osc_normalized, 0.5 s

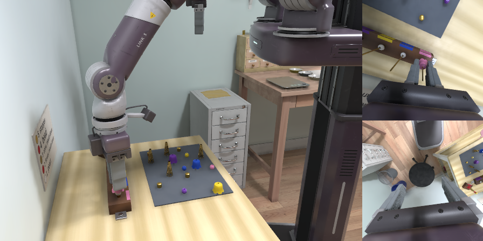R 321 -138 331, 0 0 -100, 0 100 0, 94. L 479 436 67, -1 -1 -100, -52 86 0, 20. Base. Camera 285 980 431, 9 -92 -37, -100 -9 -2

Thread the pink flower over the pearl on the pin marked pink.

[0.000, 0.000, 0.000, 0.000, 0.000, 0.000, -1.00, 0.001, 0.001, -0.071, 0.000, 0.000, 0.000, 0.65, 0.000, 0.000, 0.000]
